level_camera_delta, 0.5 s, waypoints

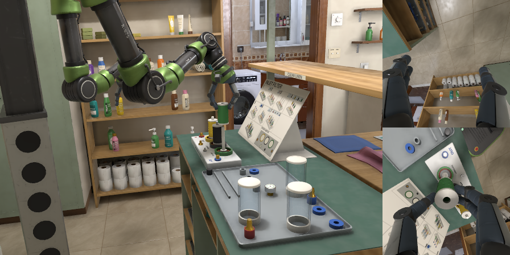R 107 261 1264, -4 100 1, -96 -4 27, 32, tips 0 -25 145, 12 23 146, -12 24 146. L -311 294 1623, 10 98 16, -98 7 21, 126, tips 0 75 145, 12 -74 147, -12 -74 147. Base. Camera 1345, -1 26 97, 100 5 0

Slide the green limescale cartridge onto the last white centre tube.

R499512499500500501485t500514496i500488496m500488496 L500500500
